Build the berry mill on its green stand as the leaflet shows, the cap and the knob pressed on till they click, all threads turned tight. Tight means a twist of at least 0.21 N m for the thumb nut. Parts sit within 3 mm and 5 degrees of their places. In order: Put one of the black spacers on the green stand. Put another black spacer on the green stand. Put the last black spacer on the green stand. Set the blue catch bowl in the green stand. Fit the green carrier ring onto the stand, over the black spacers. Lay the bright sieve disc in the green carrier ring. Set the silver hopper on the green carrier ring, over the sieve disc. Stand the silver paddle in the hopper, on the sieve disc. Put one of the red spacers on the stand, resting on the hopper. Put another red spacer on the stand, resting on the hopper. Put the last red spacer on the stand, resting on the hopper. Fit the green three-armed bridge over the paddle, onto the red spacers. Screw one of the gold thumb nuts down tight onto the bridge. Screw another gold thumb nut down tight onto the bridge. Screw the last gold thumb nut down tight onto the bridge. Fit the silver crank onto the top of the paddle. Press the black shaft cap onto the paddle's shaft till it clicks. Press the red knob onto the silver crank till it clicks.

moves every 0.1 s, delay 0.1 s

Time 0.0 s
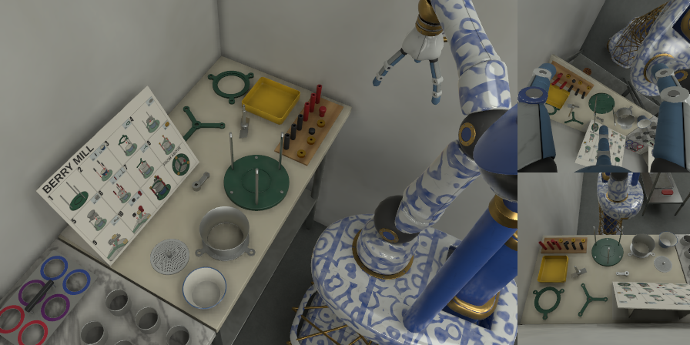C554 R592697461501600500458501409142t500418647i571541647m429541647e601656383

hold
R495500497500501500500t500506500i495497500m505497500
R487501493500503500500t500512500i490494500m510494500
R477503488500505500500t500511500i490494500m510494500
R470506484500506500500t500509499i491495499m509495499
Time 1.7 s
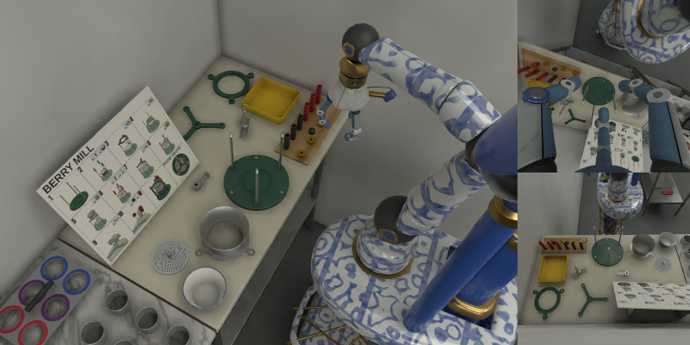C554 R551715440500600500437500422048t500461647i524514647m476514647e603657376

Rt500512500i495497500m505497500
Rt500513500 B501498499
Rt500506498i491495497m509495497 B505491493
Rt500501500i499499500m501499500 B510480483
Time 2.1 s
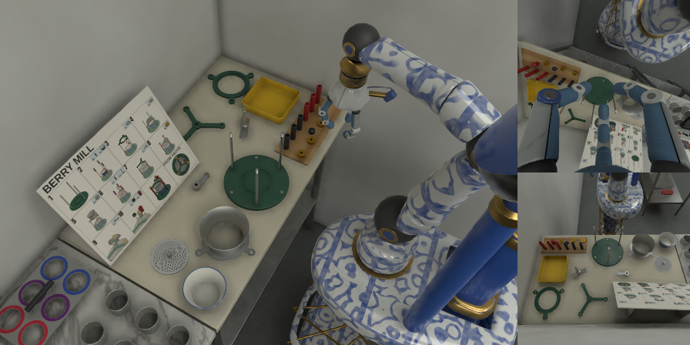C554 R552715442500600501436500423033t500474646i520512646m480512646e602657378

Rt500501500i499499500m501499500 B516468474
Rt500513496i487493494m513492494 B521457467
Rt500501500i501501500m498501500 B524450461
Rt500500501 B526445456
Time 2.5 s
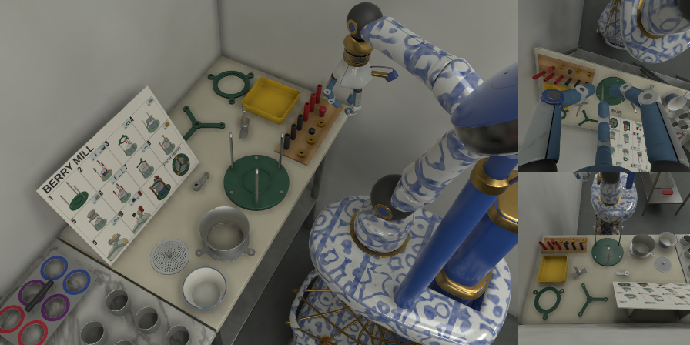C554 R557715465500600500429500429016t500480644i512507643m488507644e602657396

Rm492505503 B527443454
B527444456
Ri502501501 B525449459
B522455464
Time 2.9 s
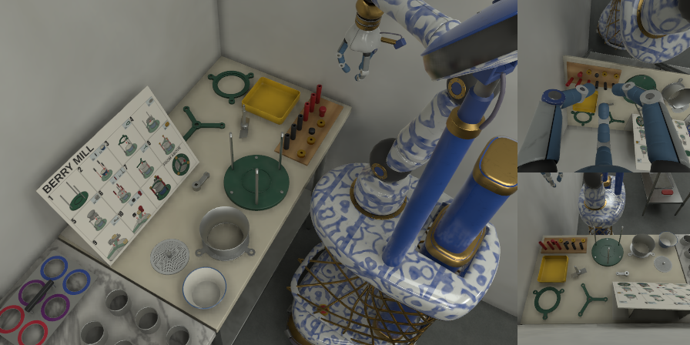C554 R569715495500600500421500439030t500476647i520512646m480512646e604657421

B517465472
R500499498500501500500 B512476481
B506488491
hold
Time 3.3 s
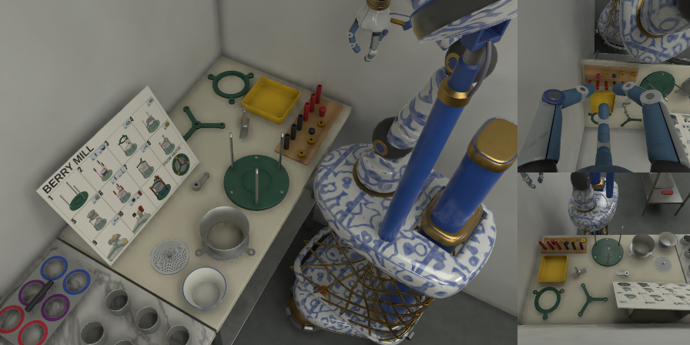C554 R576715509500600500417500445031t500476647i520512647m480512646e607657433

hold
R500500500
hold
hold
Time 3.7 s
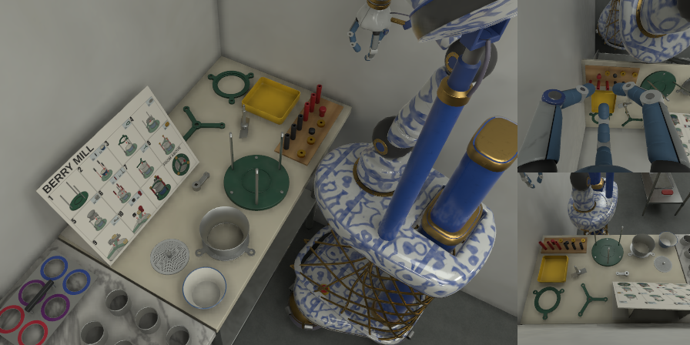C554 R576715509500600500417500445031t500476647i520512647m480512646e607657433

hold
hold
R493495498500501500500
R485493494500502500500
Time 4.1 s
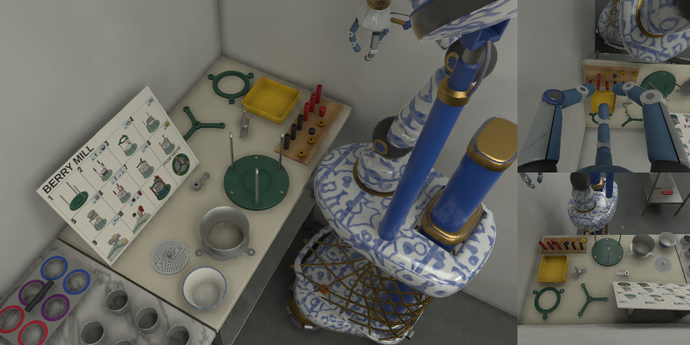C554 R574714508500600500416500445031t500476647i520512647m480512646e607657433

R473502490500504500500
R464516487500505500500
R465531487500505500500
R470542488500504501500
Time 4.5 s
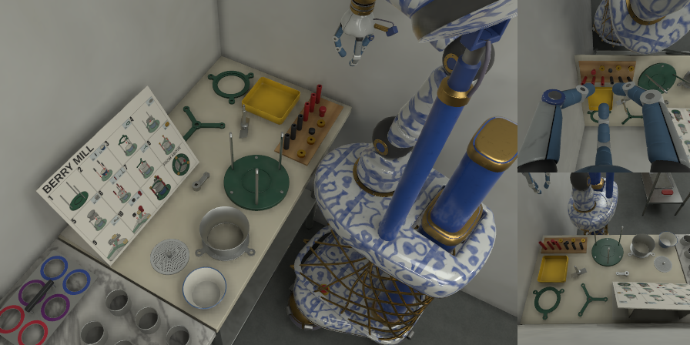C554 R560723503501600500413501451031t500476647i520512647m480512646e605657434

R474548490500503501500
R476550491500503501500
R477550491500503501500
R477550491500503501500
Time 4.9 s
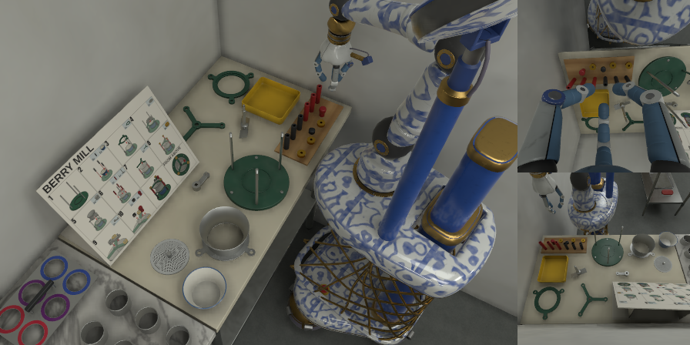C554 R550744499501600500411501455031t500476647i520512647m480512646e600655439

R477550492500502501500
R477550492500502501500
R476548491500503501500
R473546490501503501500
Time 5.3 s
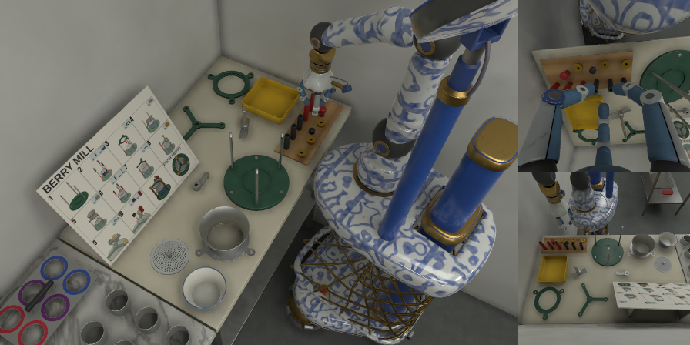C554 R541763496501600500409500458031t500476647i520512647m480512646e589654450

R469540488501504501500
R467531487500505501500
R471521488500505501500
R477513492500503501500
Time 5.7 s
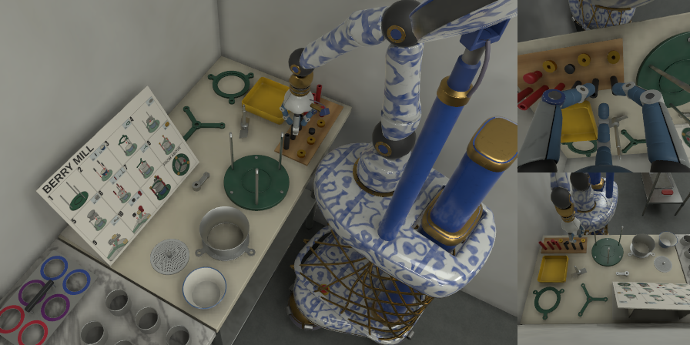C554 R527778491501600500407501464031t500476647i520512647m480512646e576656460

R487506495
R495502498500501501500
hold
hold
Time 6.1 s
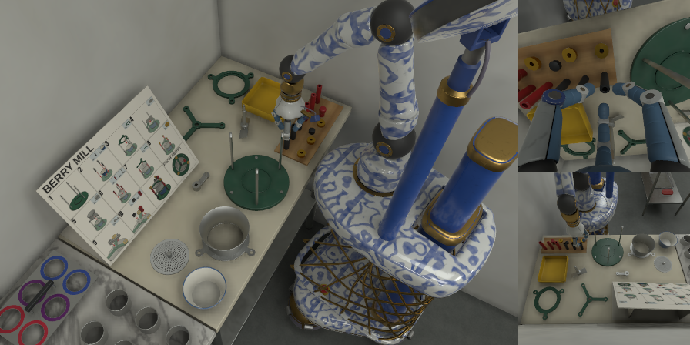C554 R524779490500600500406500465031t500476647i520512647m480512646e573657461

hold
hold
R501499501
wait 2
R500500501
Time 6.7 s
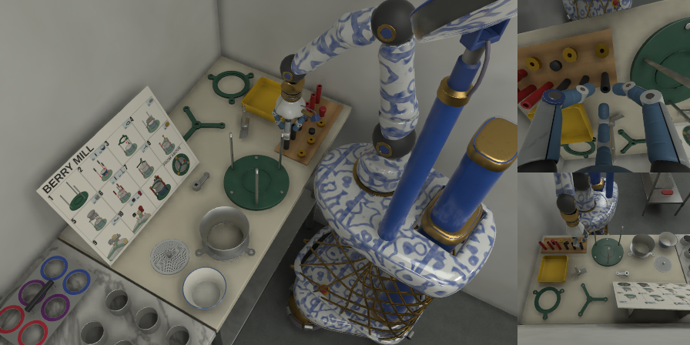C554 R525778490500600500406500465031t500476647i520512647m480512646e573657461

hold
hold
R498507498
R497515497
R497518499
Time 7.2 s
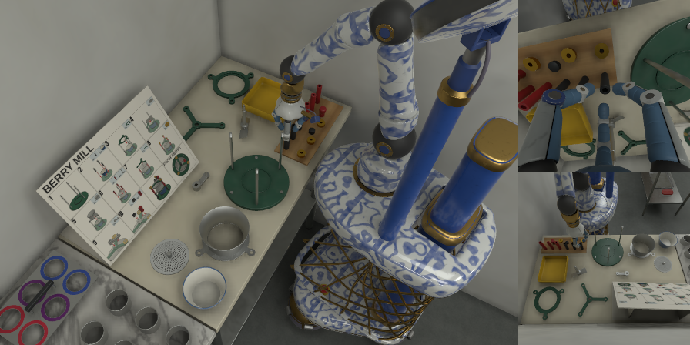C554 R524782490500600500406500465031t500476647i520512647m480512646e571658463

R499515500
R501509500
hold
hold
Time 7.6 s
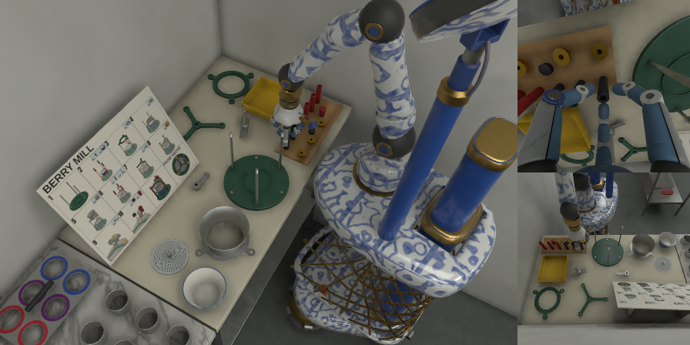C554 R524786490500600500406500465031t500476647i520512647m480512646e568659465

Rt500503500i497498500m502499500
Rt500505500i495497500m504498500
Rt500505500
Rt500505500i495497500m504498500
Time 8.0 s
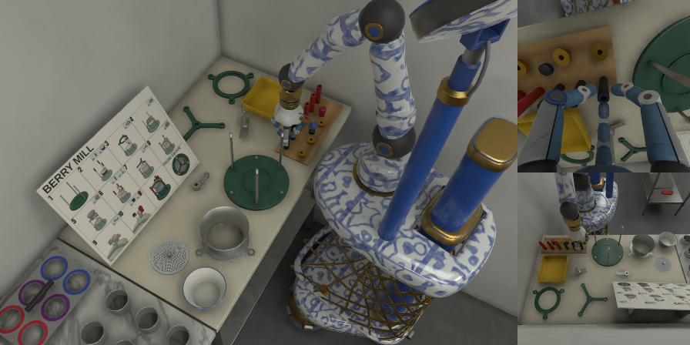C554 R524786490500600500406500465023t500481647i517510647m483510647e568659465

Rt500505500i495497500m504497500
Rt500505500i495497500m504497500
Rt500505500i495497500m504497500
Rt500501500i498499499m501500500
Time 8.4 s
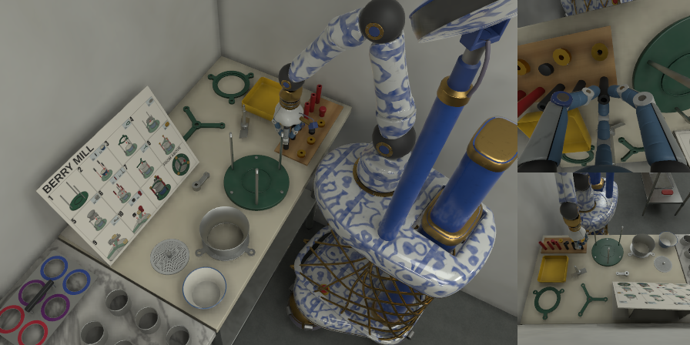C554 R524786490500600500406500465014t500485647i513508648m486508647e568659465

Rt500506497i491494495m508496496
Rt500512493i483490489m515491490
Rt500517490i479487485m520488486
Rm519489488
Rt500515492
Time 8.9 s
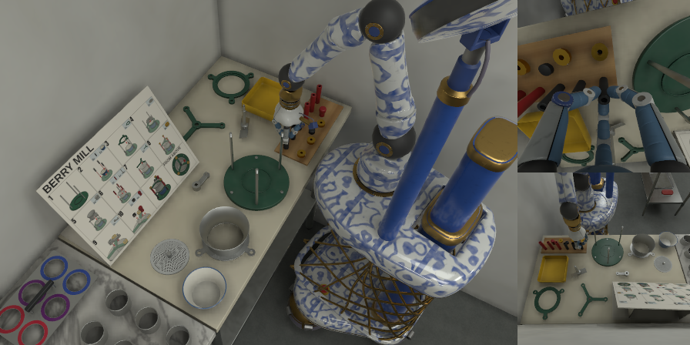C554 R524786490500600500406500465011t500487646i512507647m487507646e568659465

Ri480488486
hold
R500498500
R500490500
R500481500
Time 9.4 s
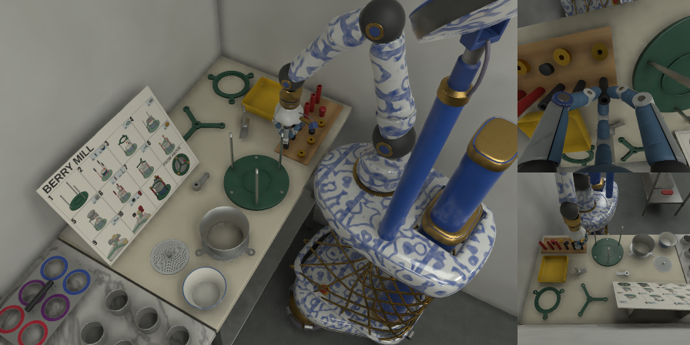C554 R524784490500600500406500465011t500487646i512507647m487507646e569658464

R500474499
R499470498i480487487m519491489
R499464497500499500500
R499458495
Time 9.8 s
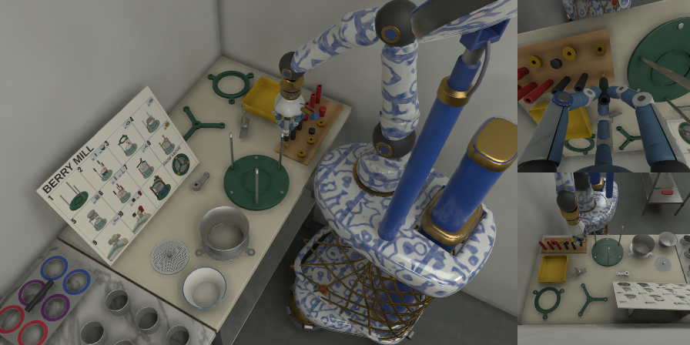C554 R524769489500600500406500465011t500487646i512507647m488507646e578655458

R499454495
R499452494
R498451494
R498452493500499499500
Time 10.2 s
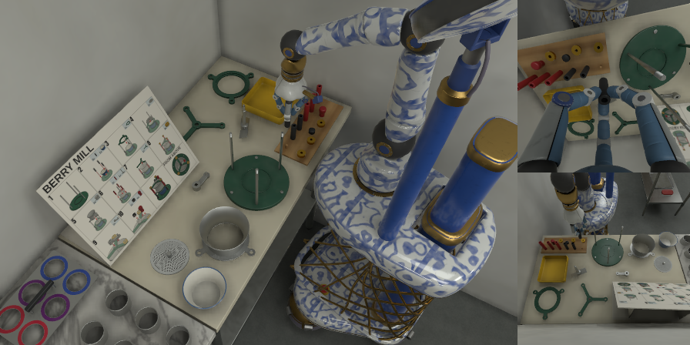C554 R523751486499600501406500465011t500487646i512507647m488507646e588654449

R497455487499498499500
R495462480499498500500
R493477471500497500500
R492492466500497499500
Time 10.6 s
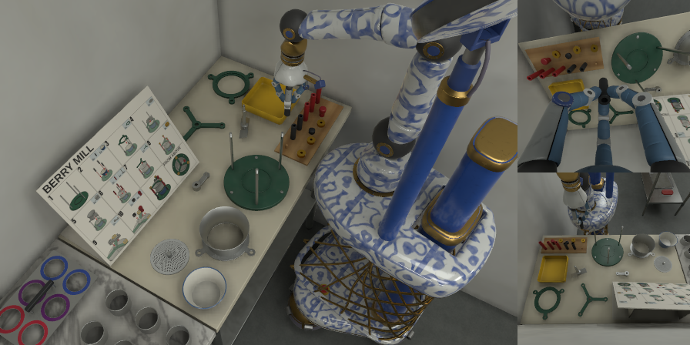C554 R521735478499600501408500462011t500487646i512507647m488507646e594654445

R492499470499497499500
R494500478499497500500
R497500487
hold
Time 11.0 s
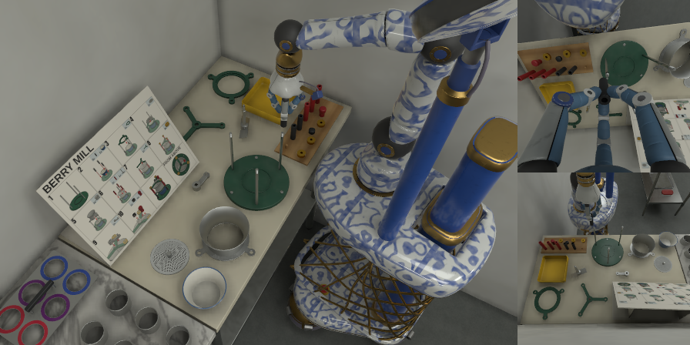C554 R518735468500600501409500458011t500487646i512507647m488507646e594654444

hold
hold
R500504500497500500500
R499509500496501500500
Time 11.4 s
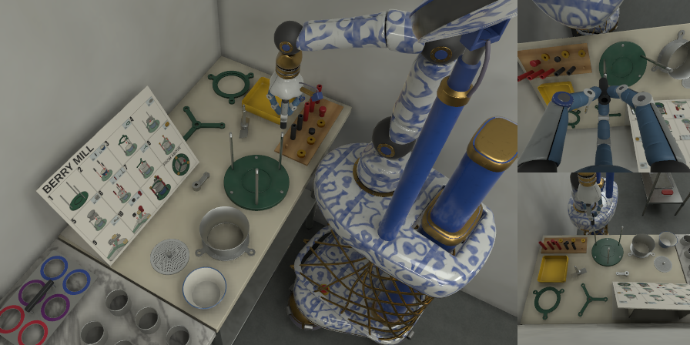C554 R518736468500600499409499458011t500487646i512507647m488507646e594654444

R499510500i479487485m518492489
R499507500499500500500
R500505500
R500506500
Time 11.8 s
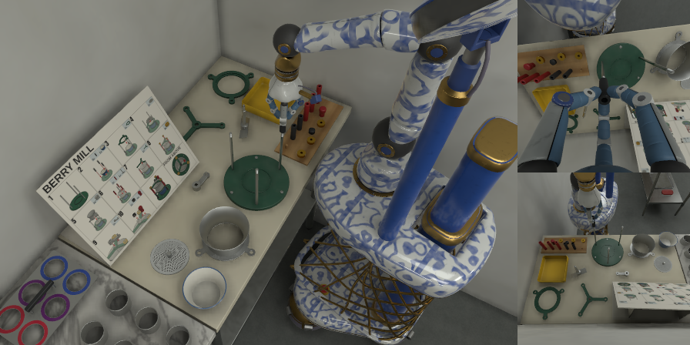C554 R518739468500600496409498459011t500487646i512507647m488507645e593654445

R500507500
R500507500
R500509501
R500511500
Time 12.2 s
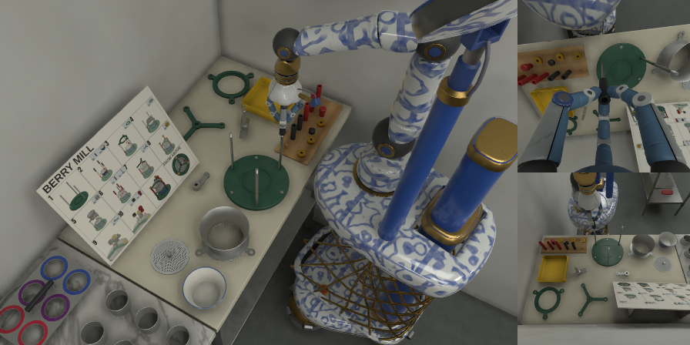C554 R518743468500600496409499459011t500487646i512507647m488507645e592654446

R500513500
R501516500
R500523500501500501500
R500530499503500500500
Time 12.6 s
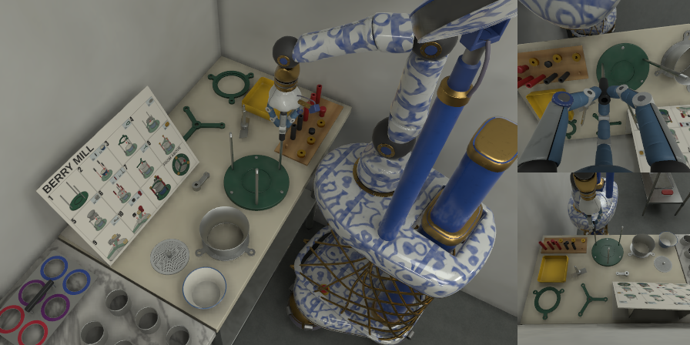C554 R518752468500600497409499459011t500487646i512507647m488507645e589654447

R499531499508500499500
R499528498511500499500
R499523498511500500500
R499517499509500500500
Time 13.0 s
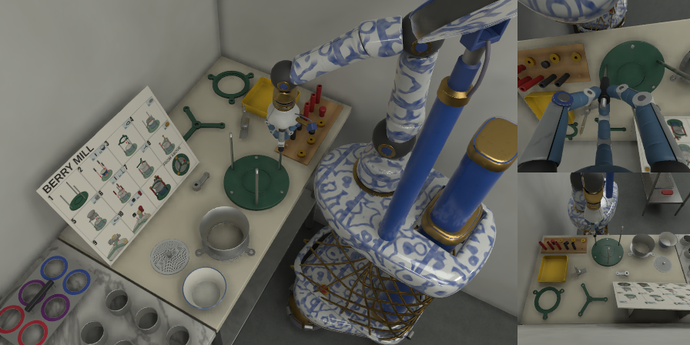C554 R518763467501600510409505459011t500487646i512506646m488508645e583654450

R499508499506500500500m517491490
hold
hold
R500500501
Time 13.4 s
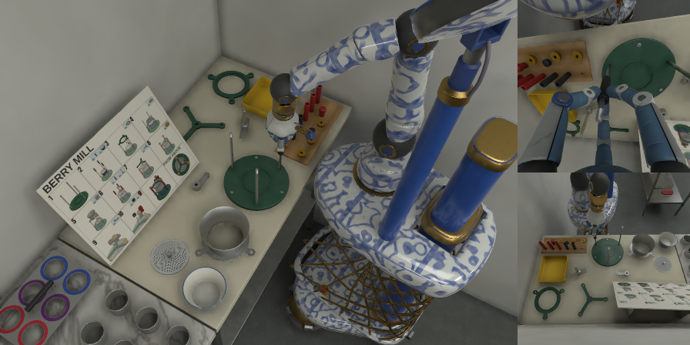C554 R518765467502599515409508459011t500486646i512506646m488507646e582654450

R500501501t501514492i480489488m516492491
R500507500505500500500t501513494i482491490m514493493
R500514499510500499500t501511494i484491491m512494494
R500520497514500498500t501511495i485492492m512494494
R500523497516500498500t501510495i486492492m512495494
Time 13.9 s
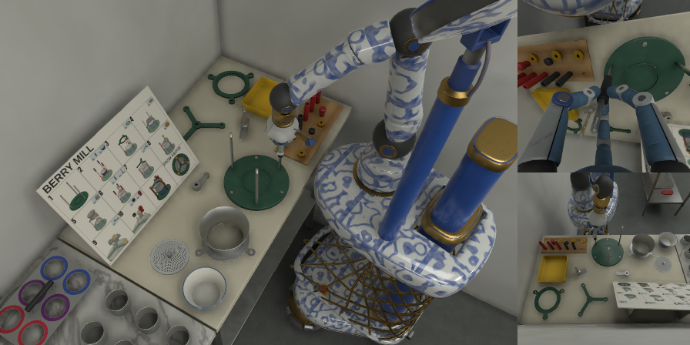C554 R518770467503596527409514461012t500486646i511507646m487507646e576655451

R500522497517500499500t501510495i487492493m512495494
R499521497517500500500t501510495i489492494m512496494
R499520498514500500500t501509496i490492495m510496495
R499520499510500500500t501509496i492493496m507496496
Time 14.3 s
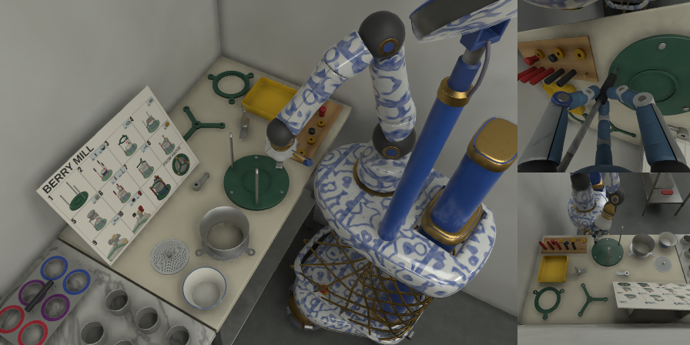C554 R517779466505588547410524465013t500484647i511507645m487508647e561659452

R500520500t501509496i493494497m506496497
R500518501t500507496i495495497m505497497
R500511501t500503499i498499499m502499499
Rt500500499i500501500m500501500
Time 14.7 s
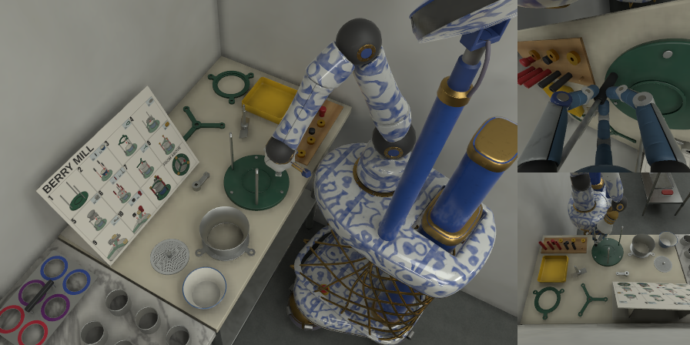C554 R517786465505586551410525466014t500483648i511506645m487508646e553663452

Rt500499500i501501500m499501500
Rt500499500i502502501m498501500
R501500501t500498500i503502500m498501500
Rt500495499i506503500m495503500
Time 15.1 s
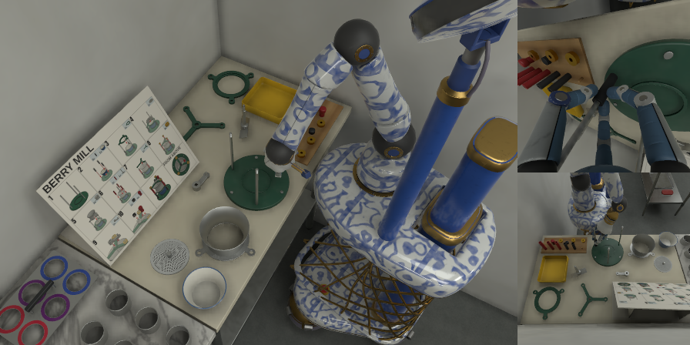C554 R518786466505586551410525466019t500480648i513508645m485509647e553663452

Rt500495499i508504501m495503500
Ri506503501
Rt500499500
Rm499500500
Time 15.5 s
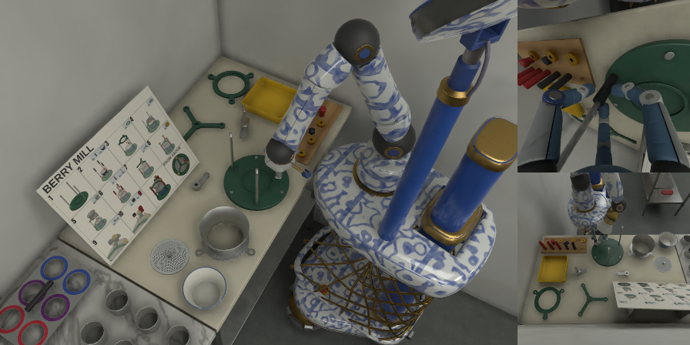C554 R518786466505586551410525466030t500476647i519512646m480512647e553663452

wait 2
R500490498i501500501m499500500
R499478496
R500467496i501500500
R500459498499500500500
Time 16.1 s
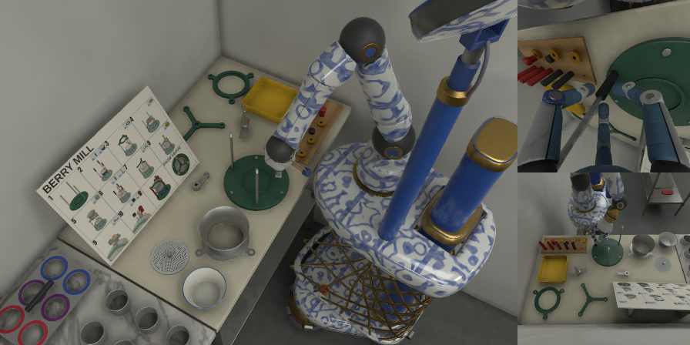C554 R517778465505586551410525466031t500476647i520512647m480512647e561659451

R501453500
R501449502499501499500
R501448504498501499500
R502449506497500500500
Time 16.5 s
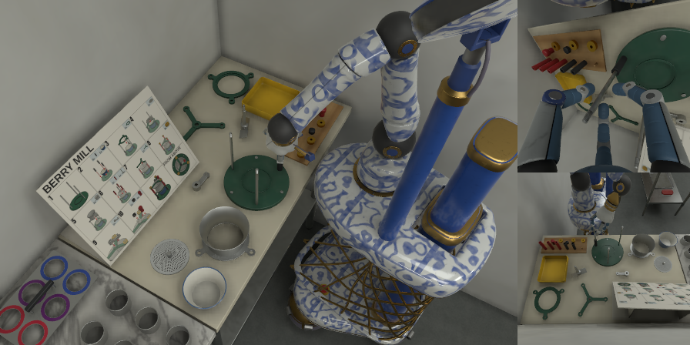C554 R518757465505587549409524465031t500476647i520512646m479512647e580655448

R505455515494501501500
R508467524491502501500
R510494533488502501500
R511520536487502501500
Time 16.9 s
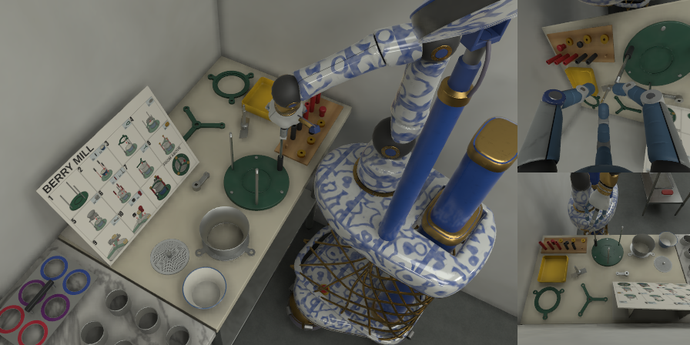C554 R520744472503592539409519464031t500476647i520512646m479512647e593654445

R511535535487502501500
R510540533488502501500
R510541531488502502500
R510541531488501502500
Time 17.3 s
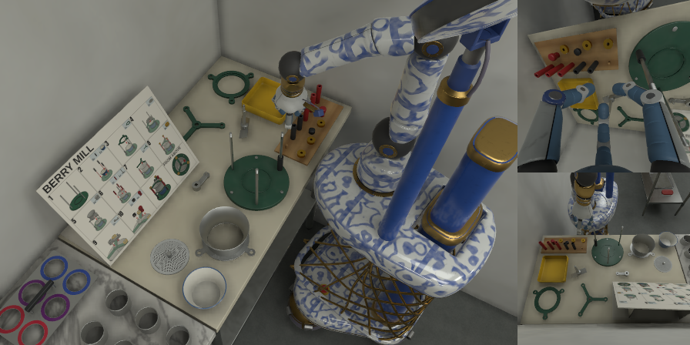C554 R525759486503598520407510464031t500476647i520512646m479512647e587654450

R510538529490501502500
R509534526491502501500
R507526521492501501500
R505519516493501501500
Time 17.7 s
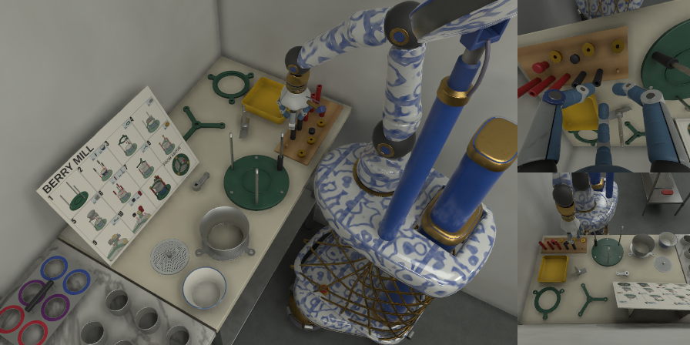C554 R529776498501600503406502465031t500476647i520512646m479512647e575656460

R503510508
hold
hold
R500500500
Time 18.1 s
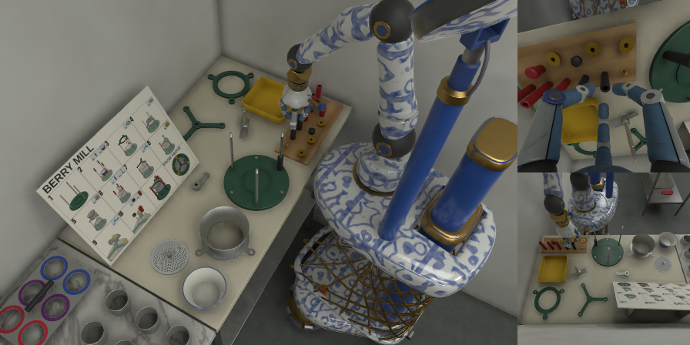C554 R530778500501600500406500465031t500476647i520512646m479512647e573657463

hold
R500504499
R499512498
R498517498
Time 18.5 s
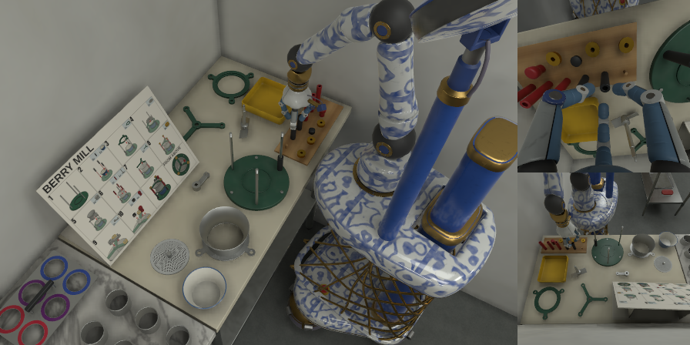C554 R530780500500600500406500465031t500476647i520512646m479512647e572658464

R499517499
R500512500500500501500
R500505500
hold
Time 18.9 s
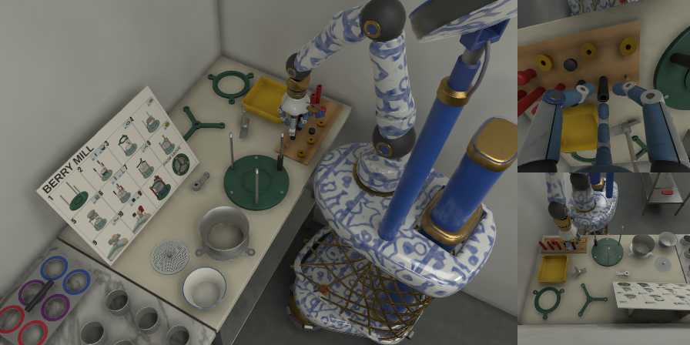C554 R530786500500600500406500465031t500476647i520512646m479512647e568659467

R500500500
Rt500506500i496498500m505498500
hold
Rt500506499i496498500m505498500
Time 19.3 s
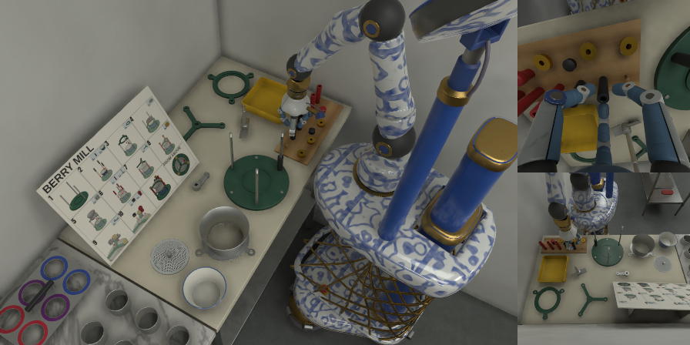C554 R529786500500600500406500465024t500481647i518510646m482510647e568659467

Rt500506500i496498500m505497500
Rt500505500i496498500m504497500
Rt500505500i496498500m505497500
Rt500506500i496497500m505497500
